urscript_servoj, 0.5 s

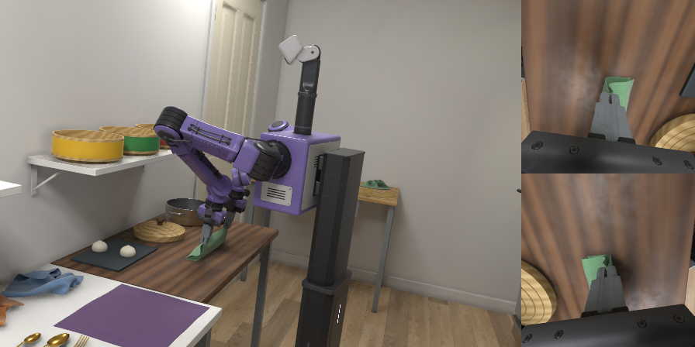R joints 101 37 53 129 -95 -71 18, 364 -107 882, 16 3 -99, -97 -17 -17, 2. L joints 112 28 42 135 -97 -64 48, 327 115 883, 17 2 -99, 97 17 17, 2. Torso joints 813. Base. Camera -567 1549 1457, 43 -88 -18, -88 -45 11
servoj([1.7626, 0.6459, 0.9176, 2.2518, -1.6526, -1.2312, 0.3076]) # right
rq_move(250) # right
servoj([1.9514, 0.4821, 0.7344, 2.3594, -1.6942, -1.1148, 0.8409]) # left
rq_move(250) # left
set_torso([0.813])
set_base([0.000, 0.000, 0.0000])

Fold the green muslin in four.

servoj([1.6411, 0.6428, 0.8350, 2.3482, -2.0141, -1.2969, 0.5871]) # right
rq_move(251) # right
servoj([1.8098, 0.3323, 0.6868, 2.4016, -1.9564, -1.2789, 1.2402]) # left
rq_move(252) # left
set_torso([0.811])
